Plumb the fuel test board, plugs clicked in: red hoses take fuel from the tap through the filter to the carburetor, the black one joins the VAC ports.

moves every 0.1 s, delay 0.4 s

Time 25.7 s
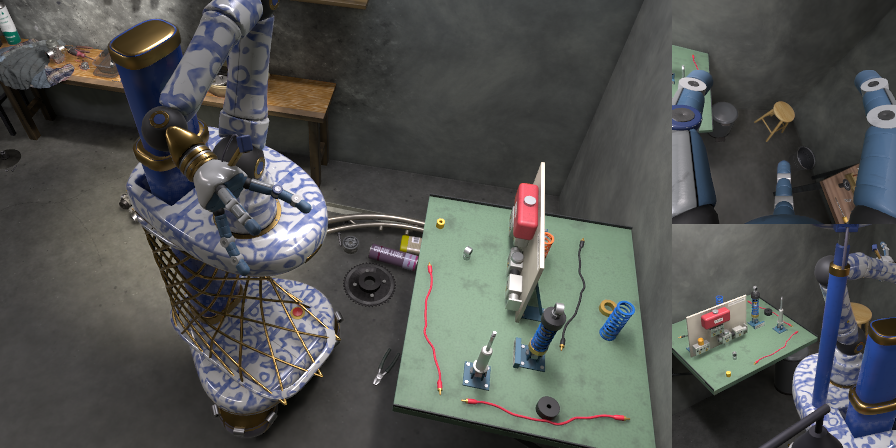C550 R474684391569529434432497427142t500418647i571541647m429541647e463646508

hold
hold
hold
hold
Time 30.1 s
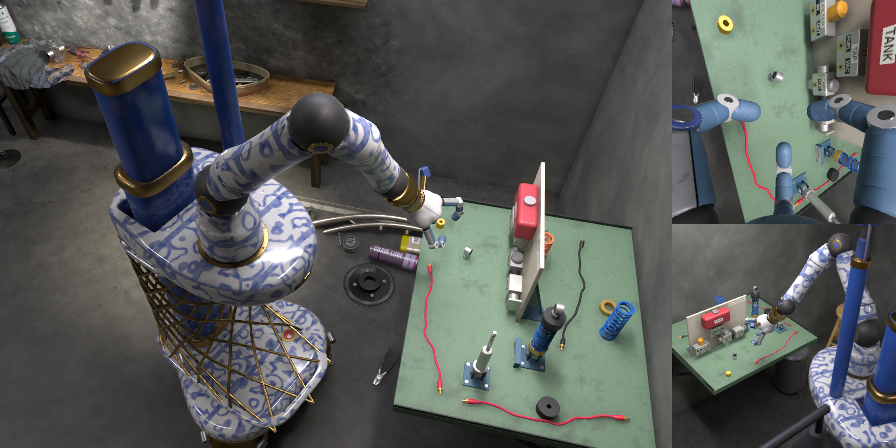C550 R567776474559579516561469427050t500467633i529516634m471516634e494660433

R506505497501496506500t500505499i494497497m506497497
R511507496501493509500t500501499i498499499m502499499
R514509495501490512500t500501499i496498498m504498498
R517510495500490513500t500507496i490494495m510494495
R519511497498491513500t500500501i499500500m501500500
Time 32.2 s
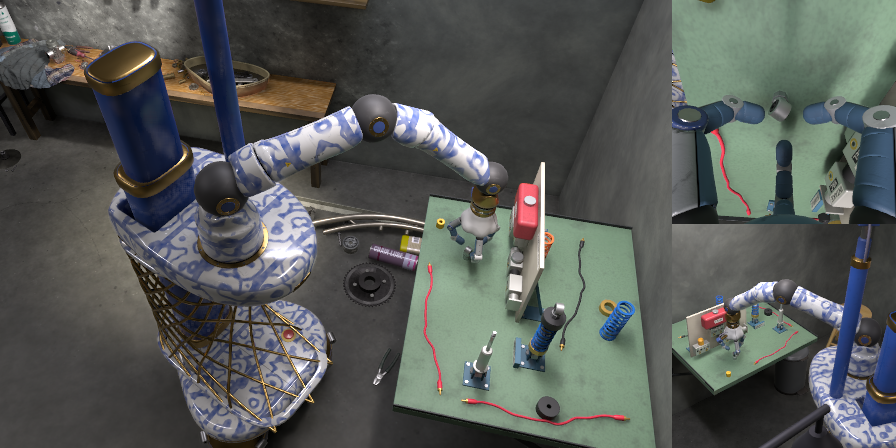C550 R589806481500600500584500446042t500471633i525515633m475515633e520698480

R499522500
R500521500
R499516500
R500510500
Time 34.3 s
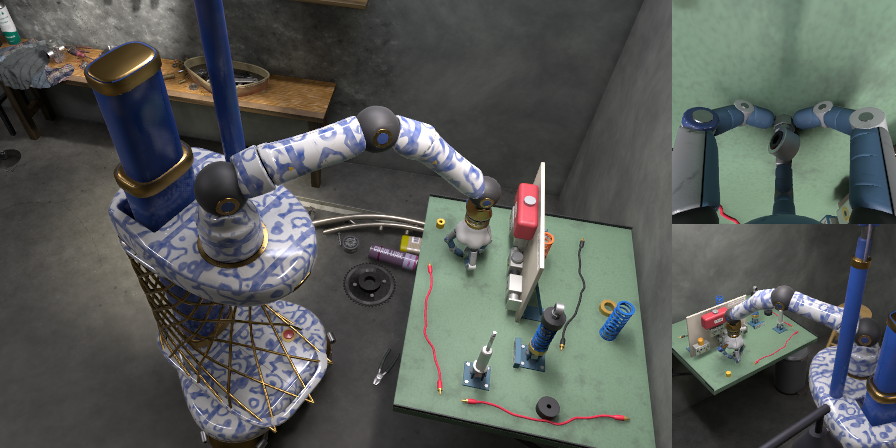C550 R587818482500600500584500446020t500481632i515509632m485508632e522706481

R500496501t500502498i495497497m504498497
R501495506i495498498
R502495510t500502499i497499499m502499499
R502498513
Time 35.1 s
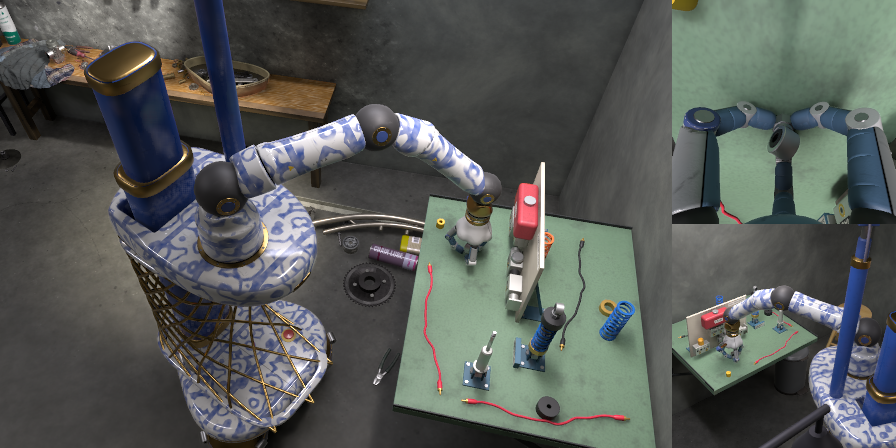C550 R588816485500600500584500446016t500483632i514508632m487507632e522706482

R500502501
Ri495498498
R500500500
R500500500
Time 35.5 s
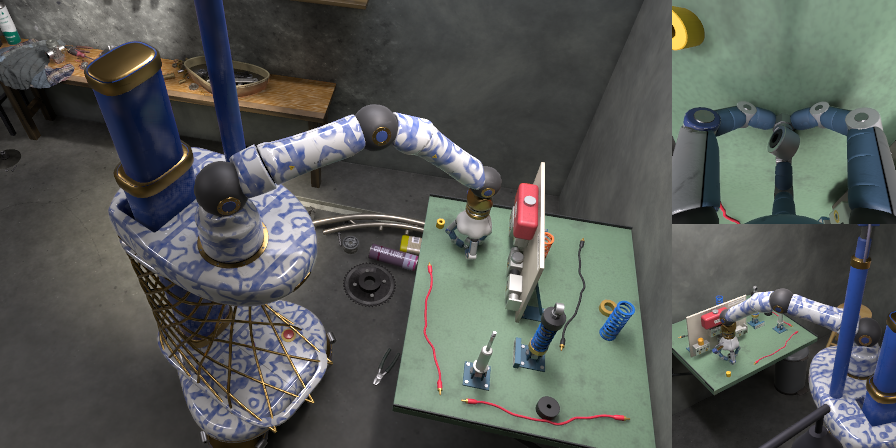C550 R589817489500600500584500446016t500483632i514508632m487507632e522708484

hold
Rt500502499i497498498m503499498
Rt500501499i499499499m501500499
Rt500499500i501500500m499500500
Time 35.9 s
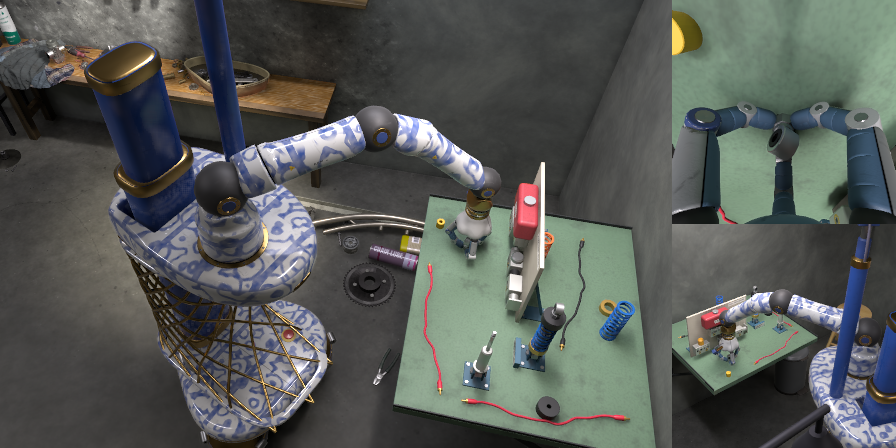C550 R589818489500600500584500446016t500483632i514508632m487507632e522708484

Rt500498500i501501500m499501500
Rt500498500i502501500m498501500
Rt500497500i502501500
Rt500495500i505503500m494504500
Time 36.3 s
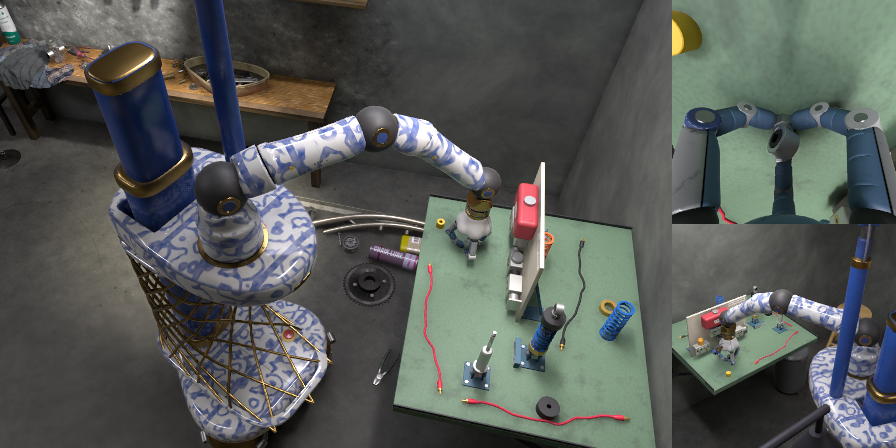C550 R589818489500600500584500446016t500483632i514508632m487507633e522708484

Rt500490500i509505500m490506500
Rt500492501
Rt500495500
Rt500498501i503502500m497502500
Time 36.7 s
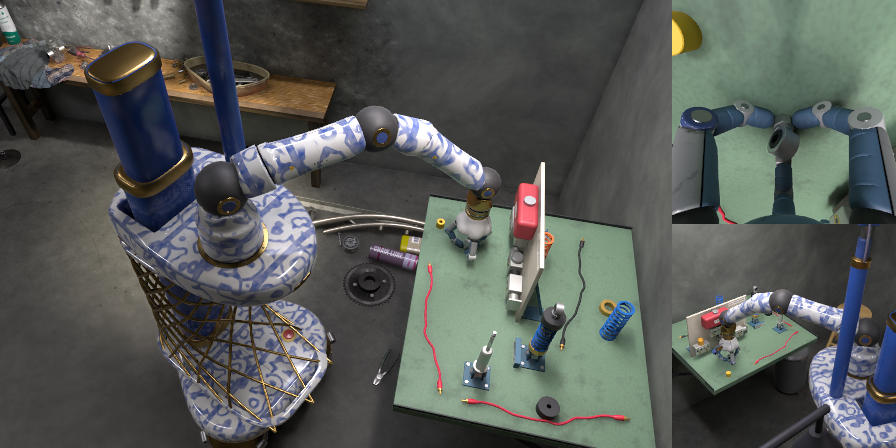C550 R589818489500600500584500446021t500480632i516509632m485508633e522708484

Rt500495502i501500500m500501500
Rt500498500i497498498m503498498
Rt500504498i494496497m507496497
Rt500501499i501501500m499500500
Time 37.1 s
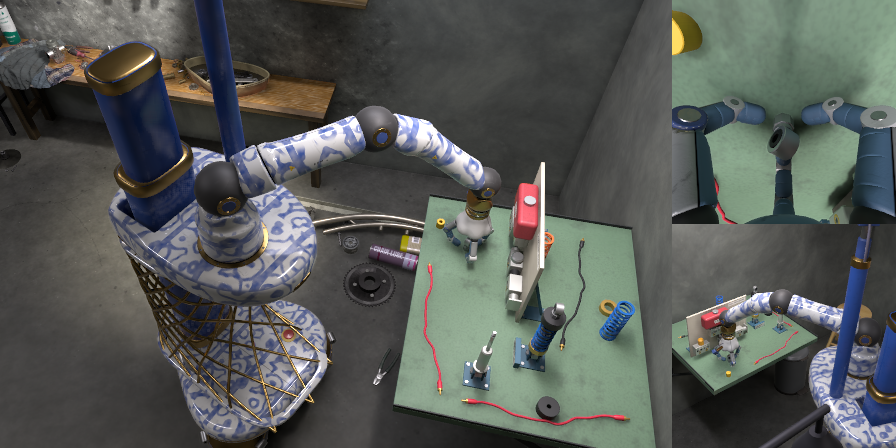C550 R589818489500600500584500446041t500471633i524514632m475514633e522708484

Rt500501500
hold
Ri502501501
hold
hold
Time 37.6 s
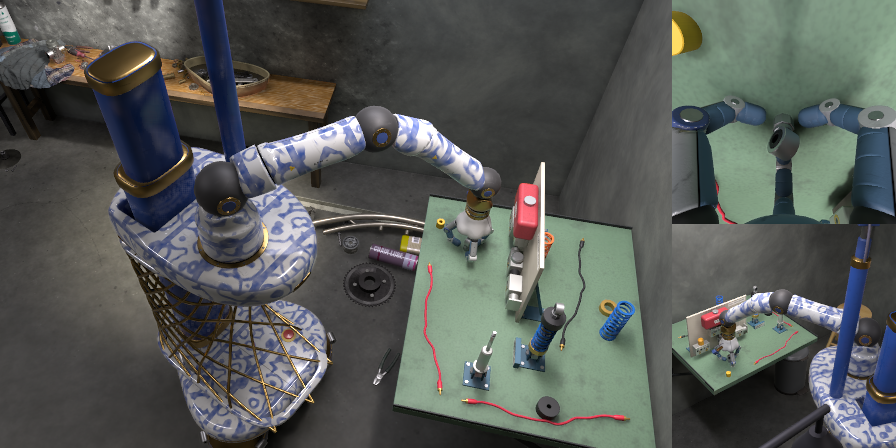C550 R589818489500600500584500446036t500472632i522512631m479512631e522708484

hold
R500496500
R500491500
R500486500
R499483499
R500480500
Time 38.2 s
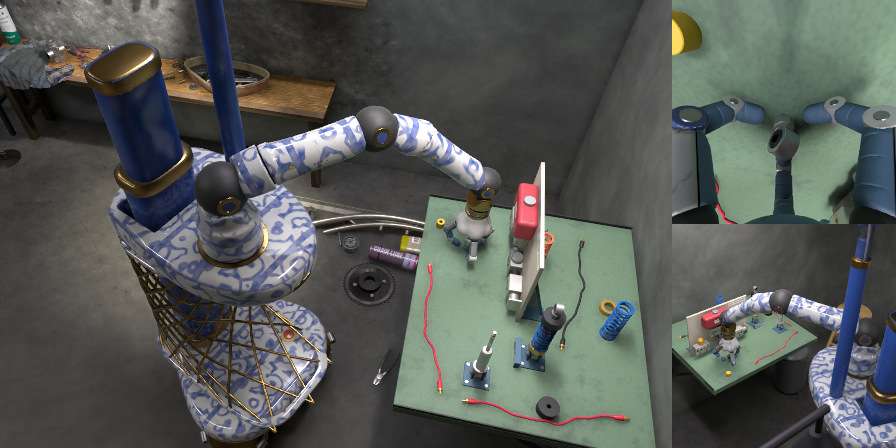C550 R589817489500600500584500446041t500472632i525514632m475514632e522708484

R500481500
R500488500
hold
hold
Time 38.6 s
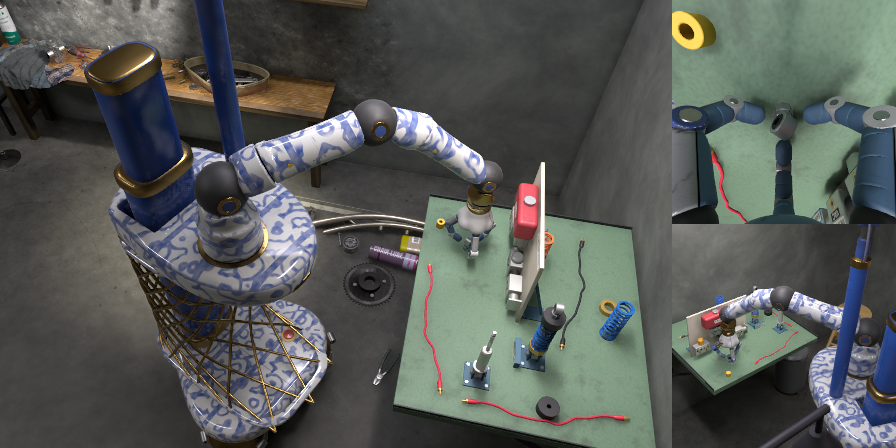C550 R589811489500600500584500446041t500472632i525514632m475514632e521704484

hold
R498494493t500505500i496498500m504498500
R495489484500499500500
R490488468500496500500t500505500i496498500m504498500
R487490455500494499500t500501499i498499499m502499499e497475482
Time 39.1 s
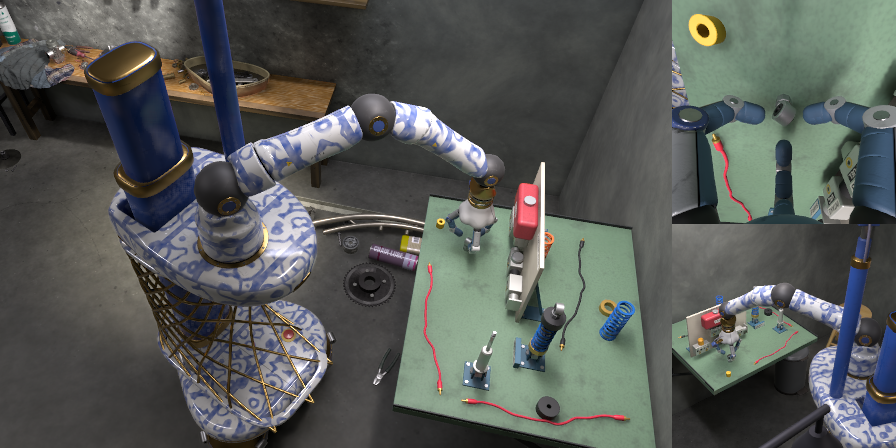C550 R589807489500600500584500446041t500472632i525514632m475514632e520700484

R484493446500494499500t500505497i492495495m508496495
R483495443500494500500t500498500i499499500m501500500
R483496443500493500500t500503499i494497498m506497498
R483495443499493499500t500498502i503502503m497501503
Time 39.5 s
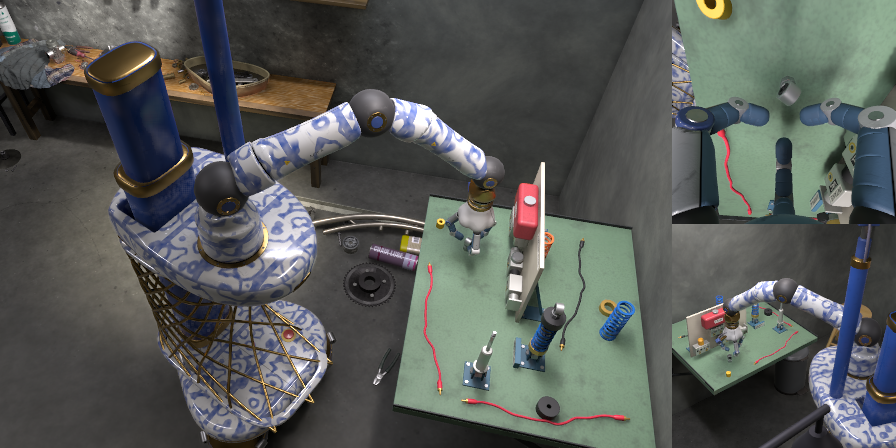C550 R586803479501600500586499449032t500477632i521512632m479512632e518692478

R483495444499494499500
R483496444499494500500
R483496443500493500500m498501501
R483496443500493500500
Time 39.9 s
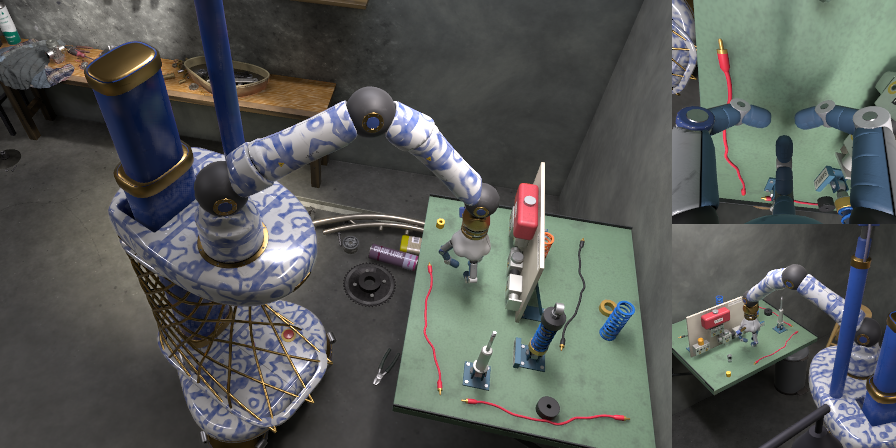C550 R580801458502600500590498457026t500477631i518510631m483510631e518685468

R482496443499494500500
R483496444499494499500
R483497444499493499500
R483499444499493500500
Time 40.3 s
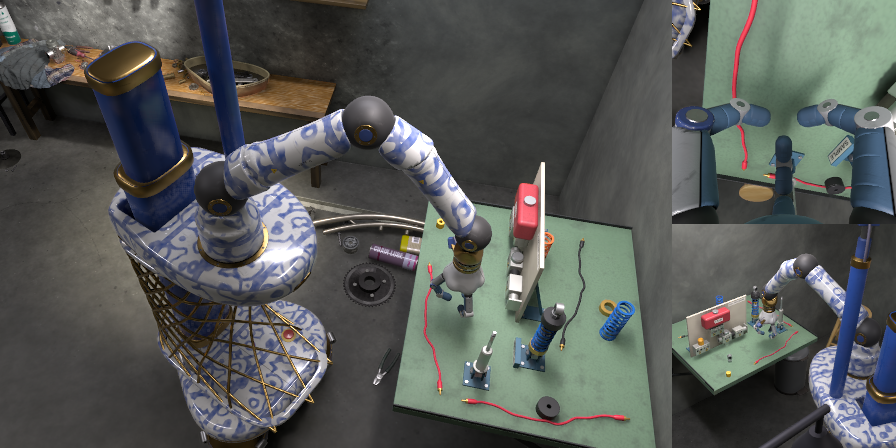C550 R572799431504600500594496467030t500477633i520512633m480511632e515678449

R485507448499494500500e495508469
R486516455500495499500e498514471
R491520472500497499500e501515479
R496518487
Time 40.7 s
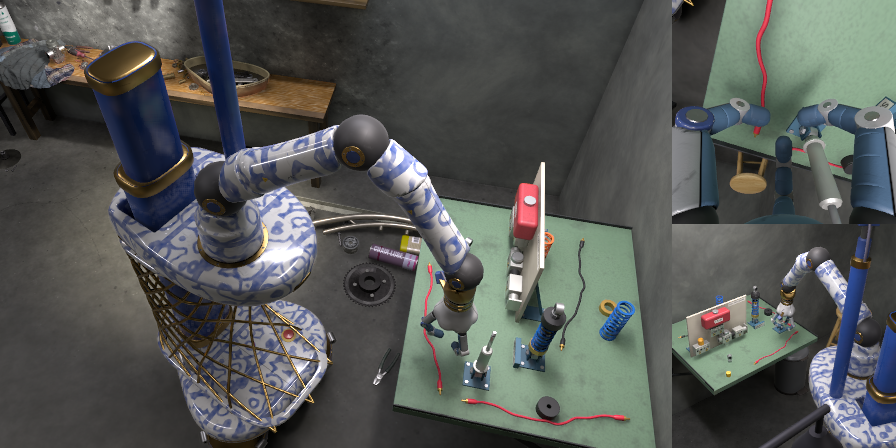C550 R565798409506600499597494476030t500477633i520512633m480511633e512677437

R500511497
hold
hold
hold
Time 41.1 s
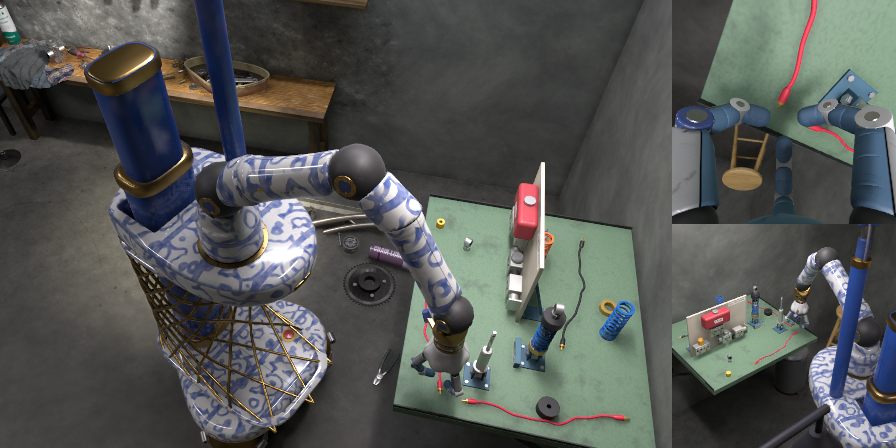C550 R560804391507600500598493483030t500477633i520512633m480511633e510682425

R501503500500498500500
R502507501500497500500
R504512502500495500500
R505516503500494500500
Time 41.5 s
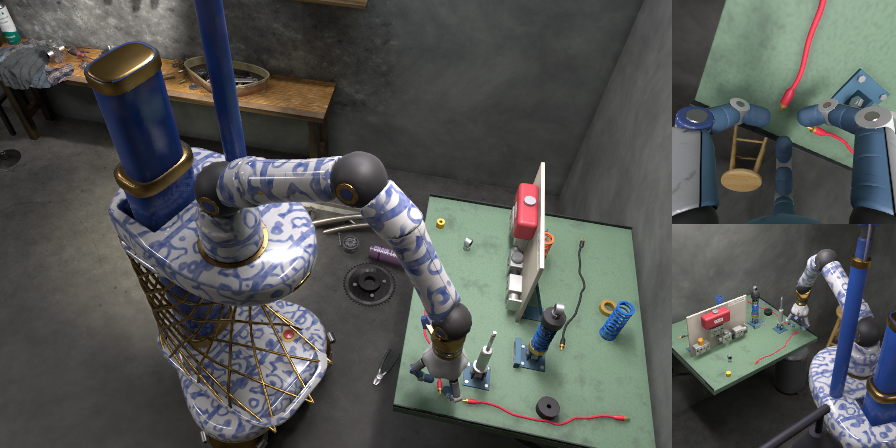C550 R560806390507600499598493483030t500477633i520512633m480511633e511684424

R504518503500495500500
R502519502500497500500
R501514500
R500509500
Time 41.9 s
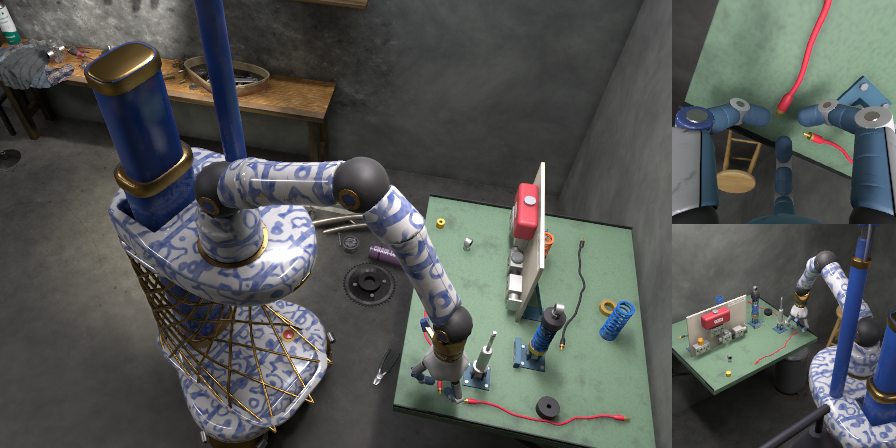C550 R561810390507600499599493488030t500477633i520512633m480511633e512686423

R500504500
Rt500500501
hold
hold
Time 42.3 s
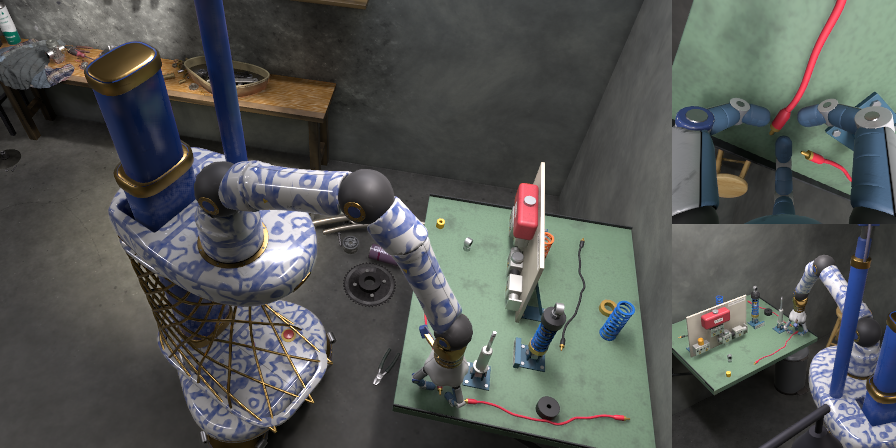C550 R562817391507600500599493492030t500477632i520512633m480511633e514692422

Rt500504501i496497500m504498500
R500502500
Ri496497500m504498500
R500502500t500502501i496498500m504498500
Rt500502501i496498500m504498500
Rt500502501i496498500m504498500
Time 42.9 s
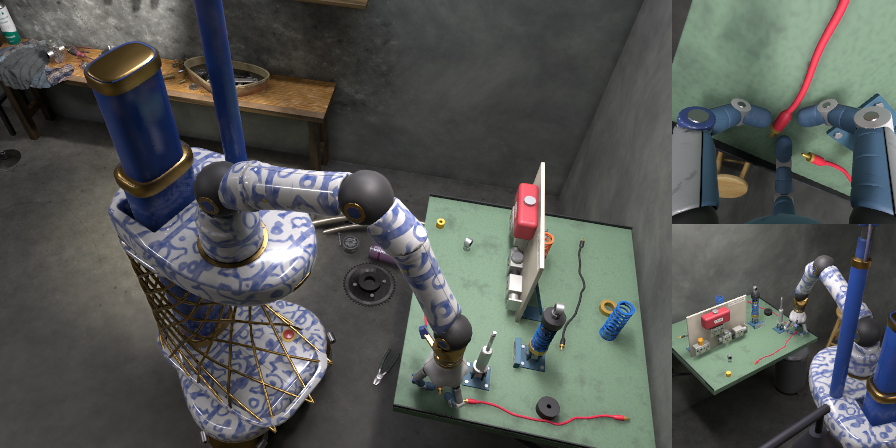C550 R562818391507600500599493492024t500480631i518510632m482510633e514692422

Rt500503501i496498500m504498500
Rt500498501i501500500m504498500
Rm504497500
Rt500501500i498499498m502499498
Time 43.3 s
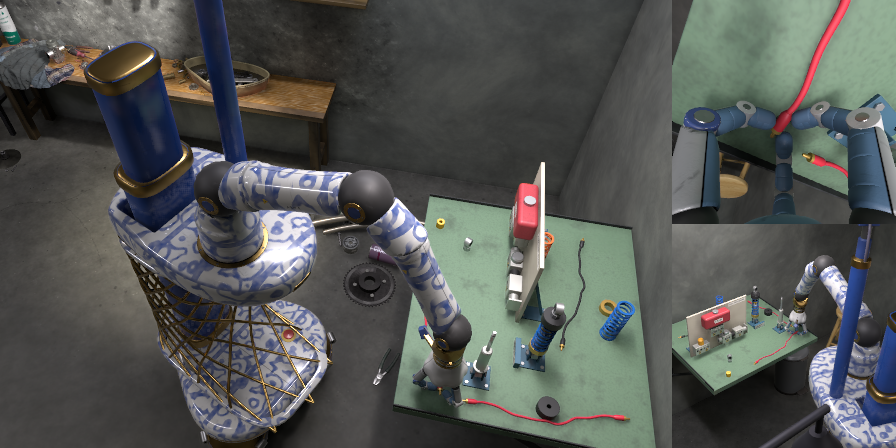C550 R562818391507600500599493492017t500483631i514508632m486508633e514692422

Rt500503499i495497497m503498497
hold
Rt500502500i497498499m502498498
hold
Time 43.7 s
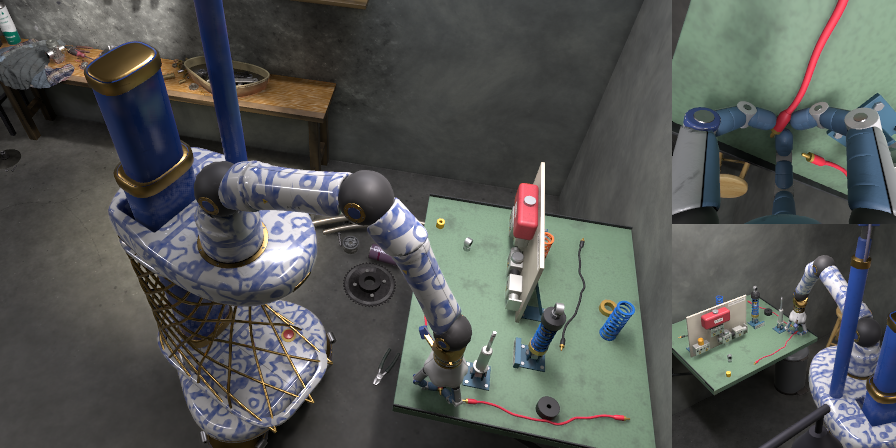C550 R562818391507600500599493492014t500483631i514508632m490506632e514692422

R500499500
R500495500
R500492500i500498500m501498499
R498489498499501500500i501499501m500498500
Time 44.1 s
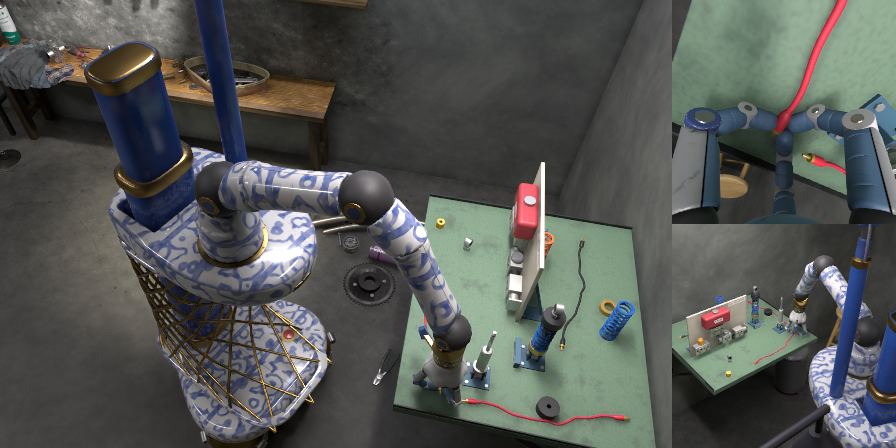C550 R562818391507600500599493492011t500484631i510507631m490506631e514693421

R490486489498504500500t500503499i501498501
R482484479497507500500i500498500
R477491472496509500500m501498499
R477501472496509501500
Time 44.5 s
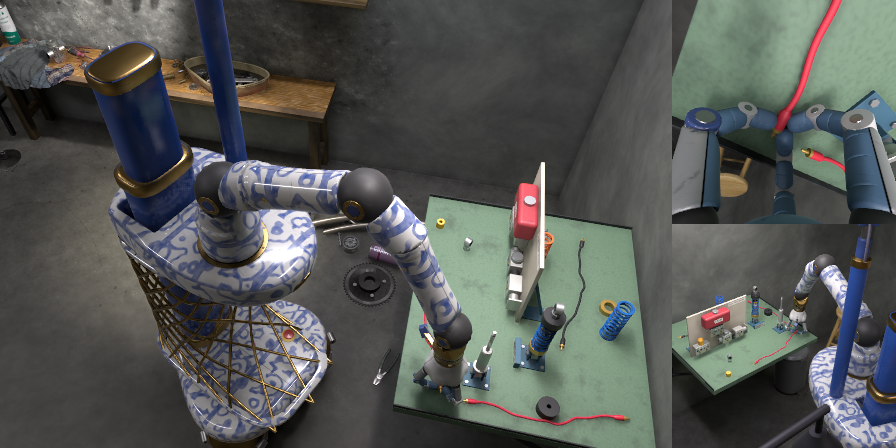C550 R561815391507600499599493492011t500483632i510506631m490506631e514690422

R484509481497506501500
R493512492
R498509498
hold
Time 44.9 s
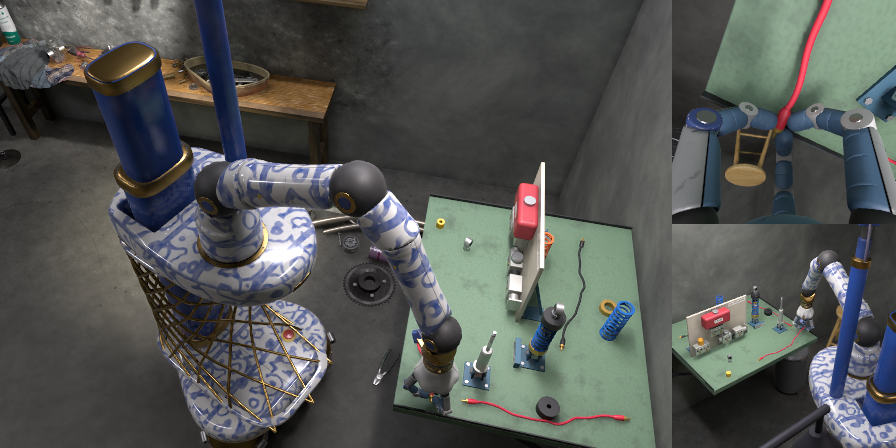C550 R554811381506600494598493482011t500484632i511506632m490506632e511686421

hold
Rm501498500
Rt500501500i500499500m500499500
Rt500499500i501500500m499500500
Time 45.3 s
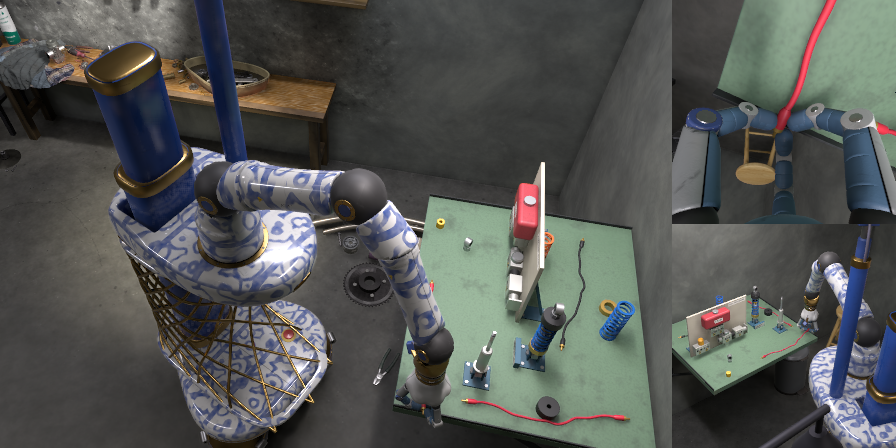C550 R551815378505600492597493478011t500484632i511506632m490506632e511688418

Rt500498500i501501500m499501500
Rt500498500i502501500m498501500
Rt500497500i503502500m497502500
Rt500494500i507504500m493504500
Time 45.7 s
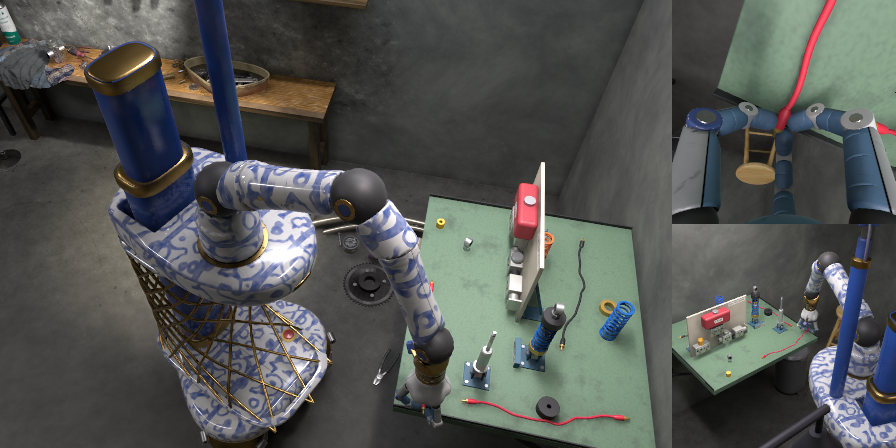C550 R551815378505600492597493479011t500484632i511506632m490506632e511688419

Rt500487501i511506500m489506500
Rt500482502i512507501m487507501
Rt500483502
Rt500487502
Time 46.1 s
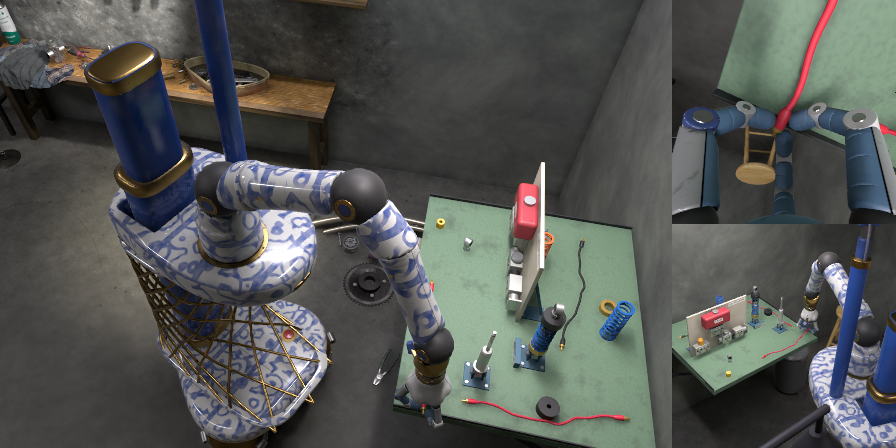C550 R551815378505600492597493479018t500480632i514508632m487508632e511688419

Rt500491502
Rt500495502i501501500m499501500
Rt500497501
R499500500t500499501
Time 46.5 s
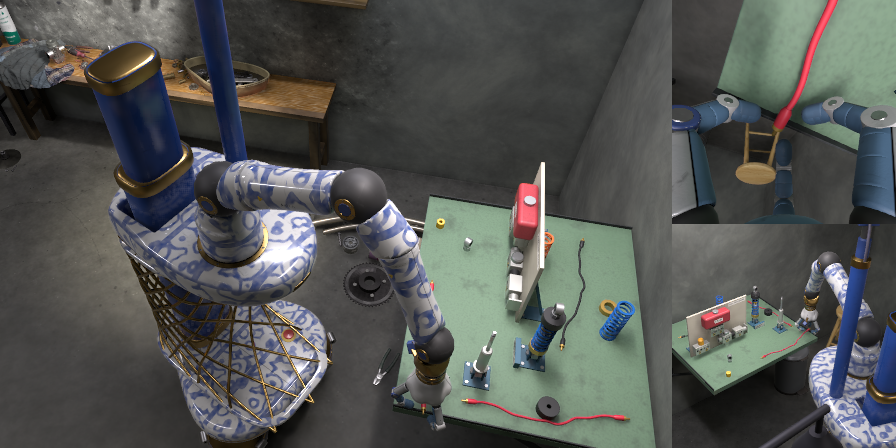C550 R551815378505600492597493479047t500465632i525514633m474514633e511688419

R499491501t500500501
R498480501t500502501
R498473502t500506500
R498472503500501500500t500507500
R499473503
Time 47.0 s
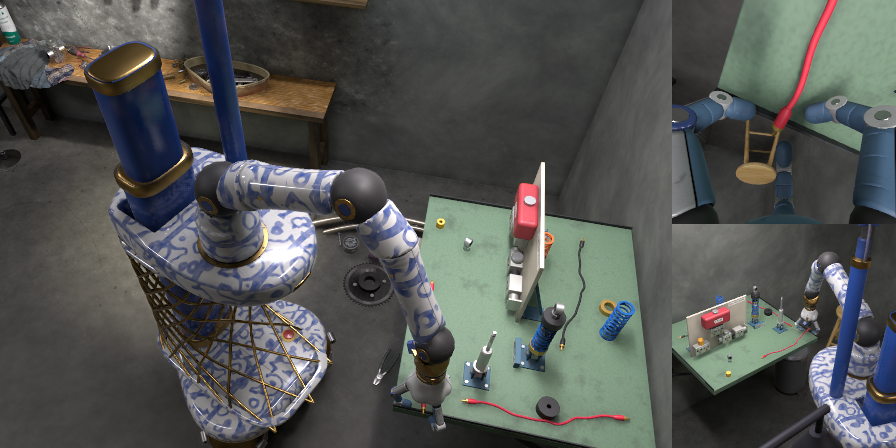C550 R551814378505600492597493479050t500462632i526515633m474515633e511688419

R499475502
R499484501t500501499
hold
hold
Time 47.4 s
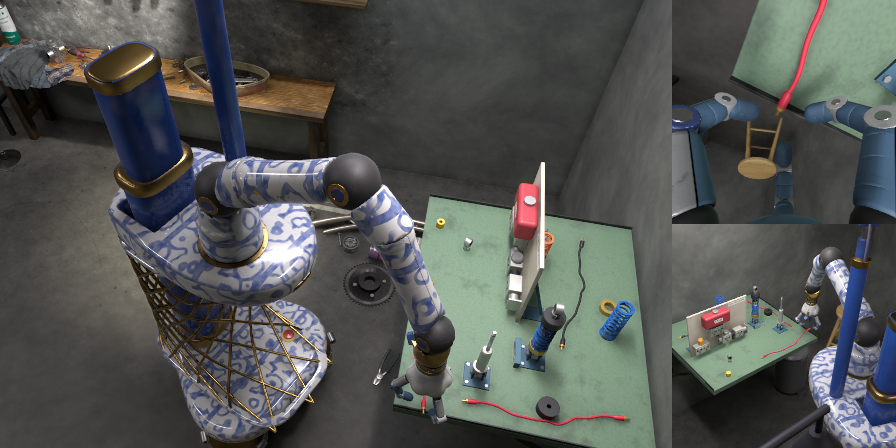C550 R550805379506599492597493478047t500467633i526515633m474515633e508680421

hold
Rt500500501i501500500
Rt500494505i506503505m495503505
Rt500479513i519511513m481511513
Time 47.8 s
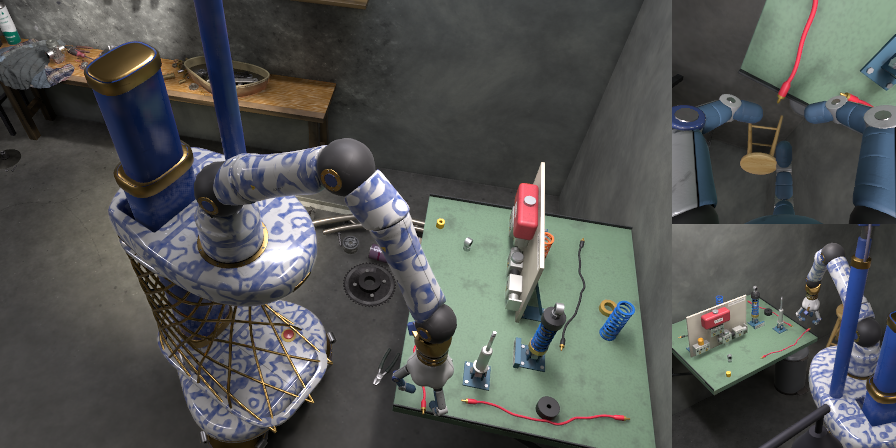C550 R550798379505600492597493478045t500469632i526515633m474515633e506676423

Rt500461515i530518515m470517515
Rt500459509i535520509m465520509
Rt500470502
Rt500484498i517510498m483510498
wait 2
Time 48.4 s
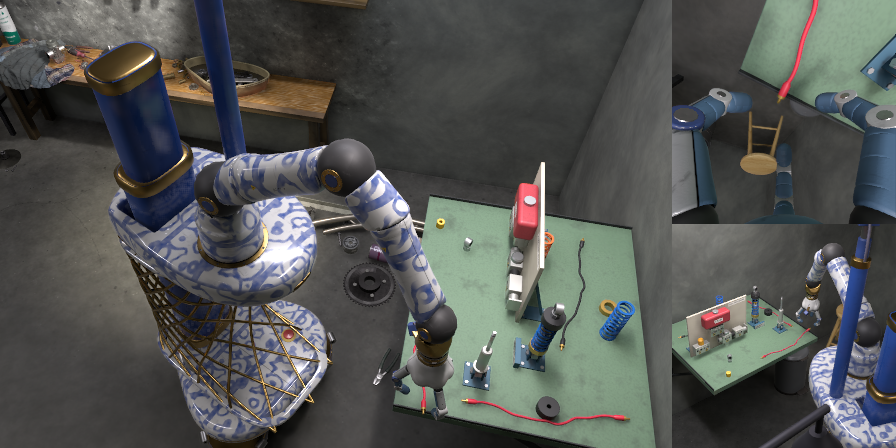C550 R550798379505600492597493478083t500450645i542524645m458524645e506676423

hold
hold
Rt500504500i498499500m502499500
Rt500510503i489494503m511494503
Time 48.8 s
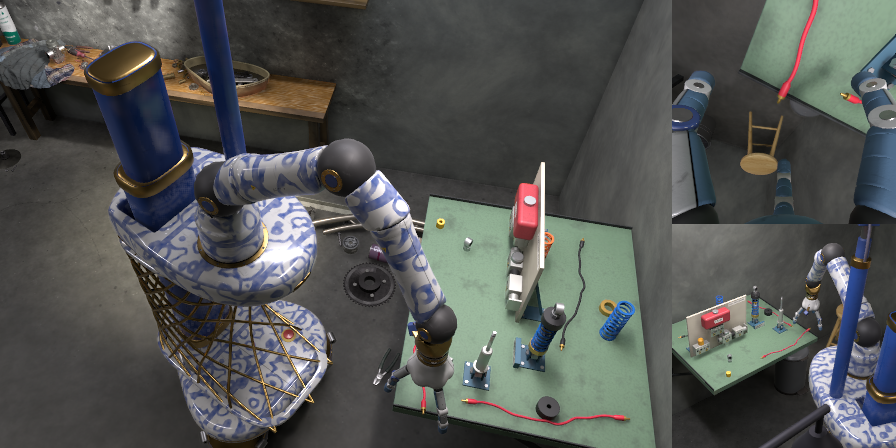C550 R550798379505600492597493478142t500419647i570540647m430540647e506676423

Rt500524507i484490505m516491505
Rt500524506i484490505m516491505
Rt500519504i483490503m516490503
Ri483491502m517490502
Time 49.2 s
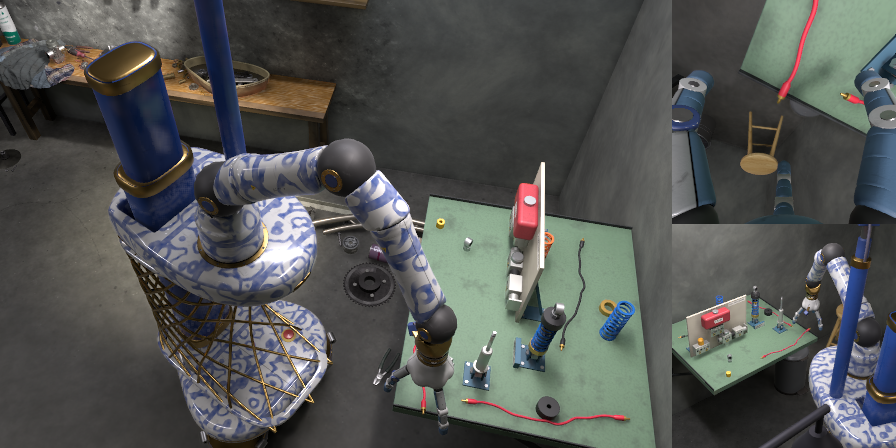C550 R550798379505600492597493478142t500420647i570540647m431540647e506676423

Rt500506500i486492501m514492501
Rt500505499i489494499m512493499
Rt500506499i492495499m508495499
Rt500507498i494497498m506497498
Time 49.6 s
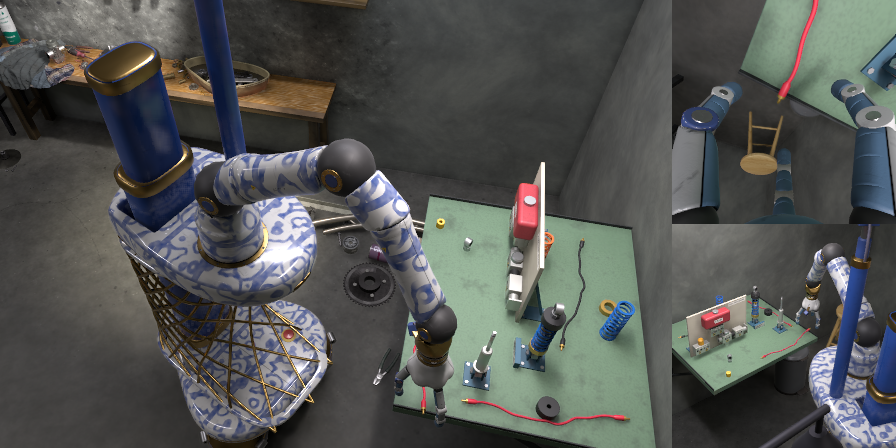C550 R550798379505600492597493478099t500445653i551529652m449529652e506676423

Rt500509497i494497498m506497498
Rt500509497i495497498m505497498
R500499500500499500500t500516495i490494496m510494496
R501498501498496501500t500510496i493496497m506496497
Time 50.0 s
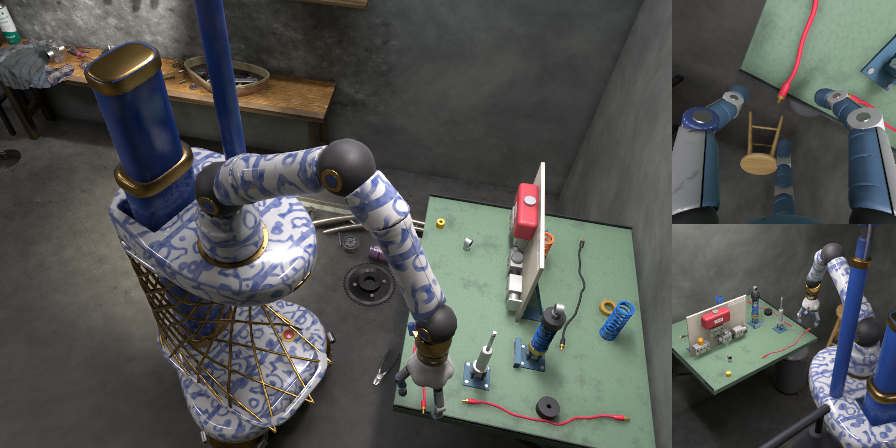C550 R550798379505600492597493478073t500452653i537521651m463521651e506676423

R503496502496491502500
R504494503492485505500
R504492504489480508500
R503493504487478511500
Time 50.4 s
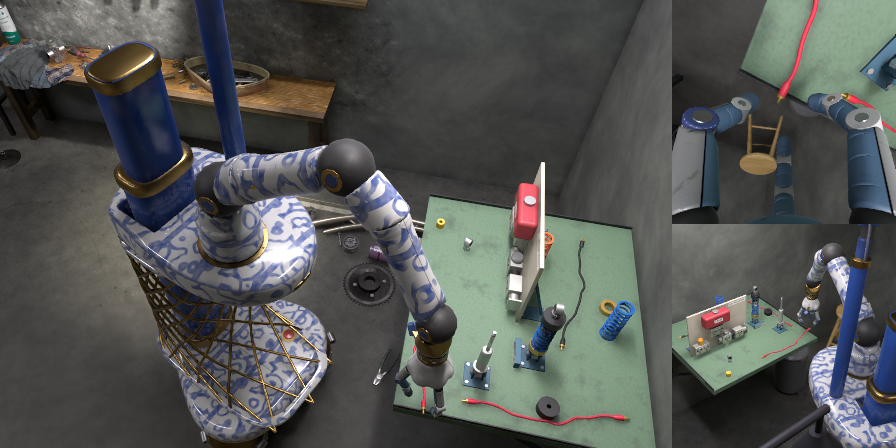C550 R550797379505599491598493479051t500466648i529517648m471517648e506676423

R501495503486478514500
R500498504486480517500
R500499504487480518500e518517537
R500501505489480519500
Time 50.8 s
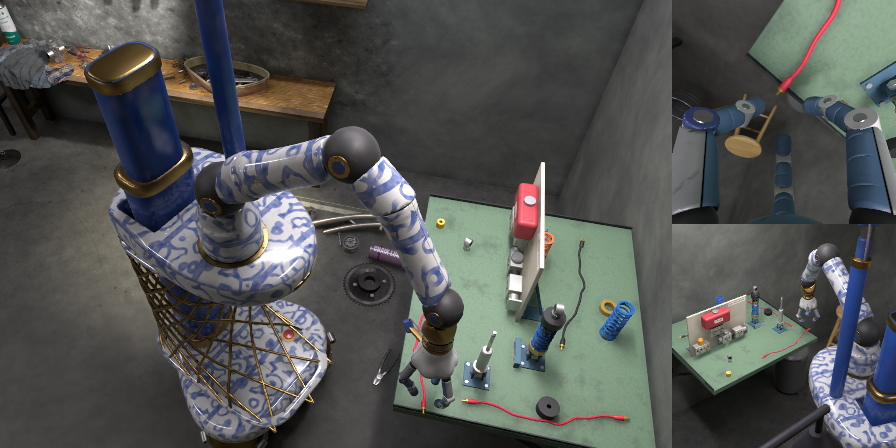C550 R551795380500598480600501504045t500470646i526515647m473515647e508675430

R500503507489480519500
R502505508490479519500
R503507510491479518500
R502509511490479518500
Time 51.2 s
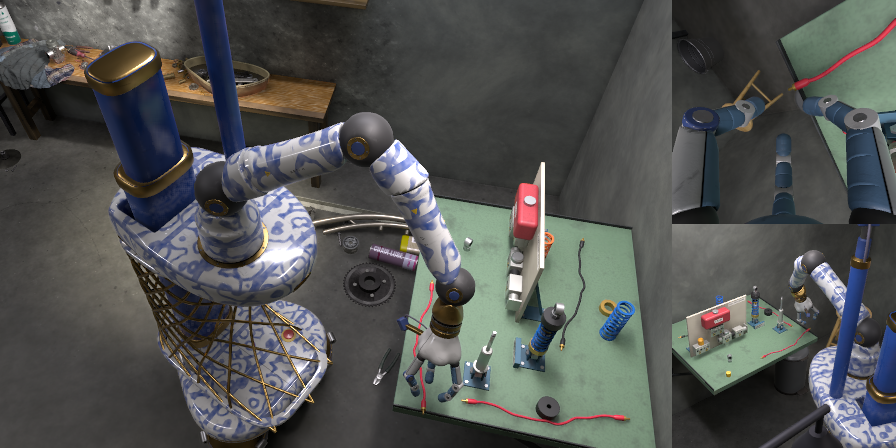C550 R551794381487591460591527532045t500470646i526515647m473515647e515679444

R503510512490478518500
R503511512490478517500
R503512511490478517500
R503514510489479517500
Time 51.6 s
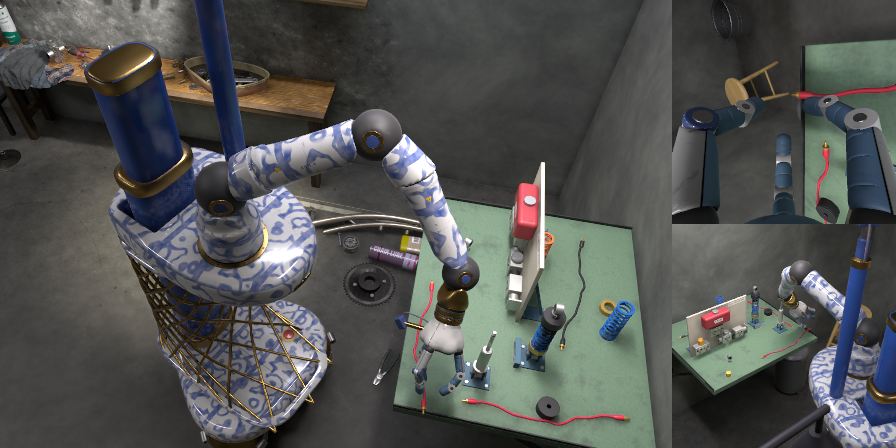C550 R551798385479577440562558553045t500470646i526515647m473515647e521690460

R503515508490481515500
R501514502492486511500
R500511498495492507500
R500507498
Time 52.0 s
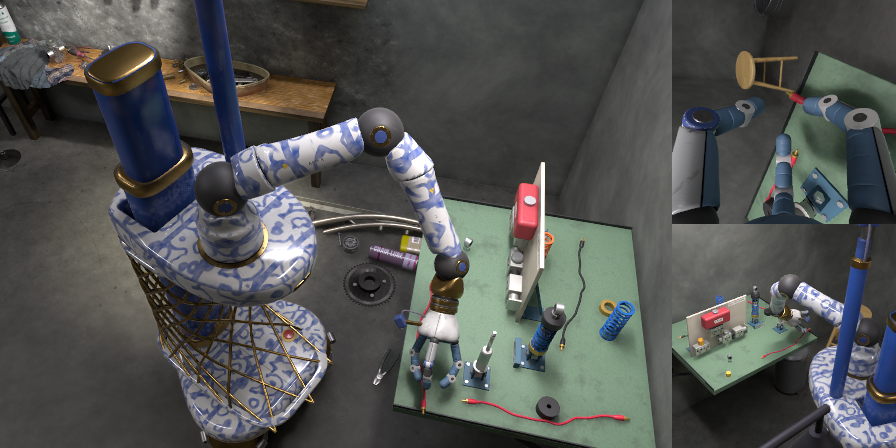C550 R552803389483562423525578557045t500470646i526515647m473515647e523701473

R500502499499499501500
hold
hold
R498505496t500502500i497498500m503499500
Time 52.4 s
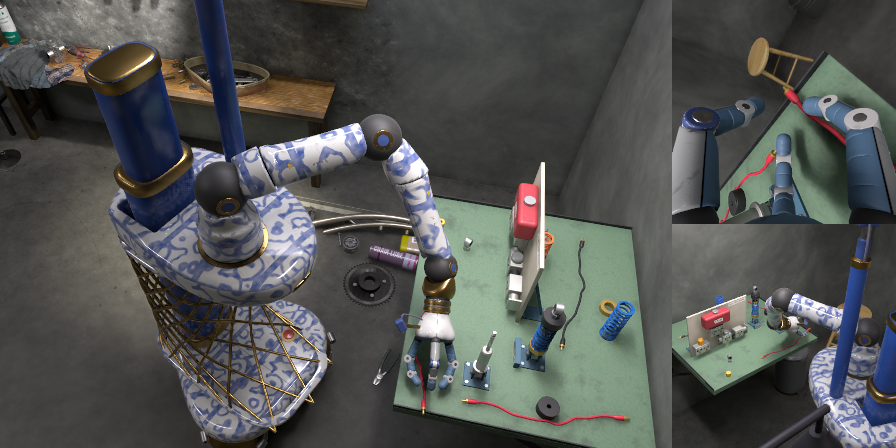C550 R552807389488554416507584553045t500470646i526515647m473515647e524710479

R496509493499500500500t500504500i495497500m505498500
R496511492498500500500
R496511492498500500500t500504500i496498500m505497500
R496511492498500500500t500500501i499499499m501499499
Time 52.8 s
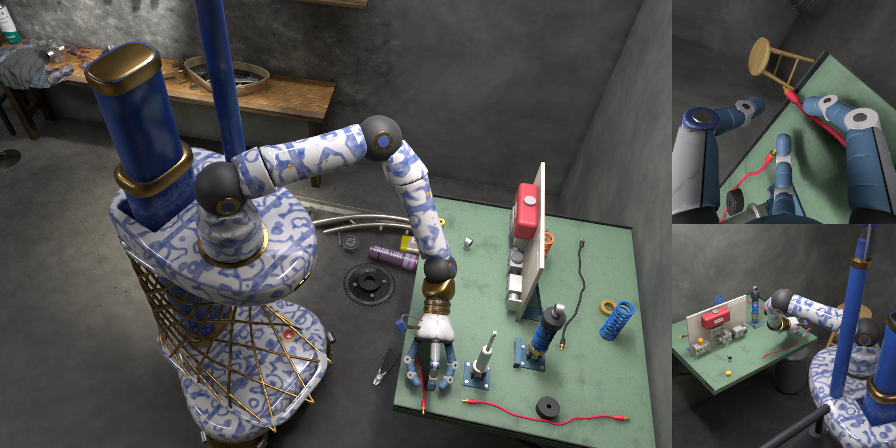C550 R552808388488553416507585553044t500470646i526515647m474515647e524711479

R496510492t500506498i492495496m508495496
R498506495499500500500t500502500i499499500m501499500
R499503498t500504499i496498499m505498499
Rt500508497i490496496m510496496
